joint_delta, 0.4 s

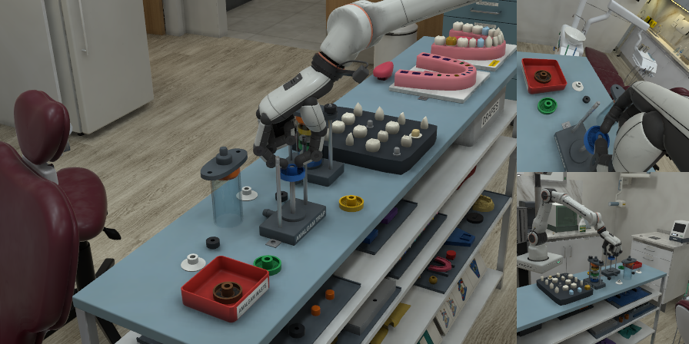R joints 6 15 97 13 43 -45, 702 8 128, -2 5 -100, 97 23 -1, 3, tips 24 48 155, 26 81 157, 9 64 89, -14 61 80, -32 59 72. Torso joints 482. Base. Camera 558 1311 802, 14 -88 -46, -99 -13 -5

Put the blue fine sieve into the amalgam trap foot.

R499532544573420461497t501504498i501497499m500499503r500500502l501499502 B500500500
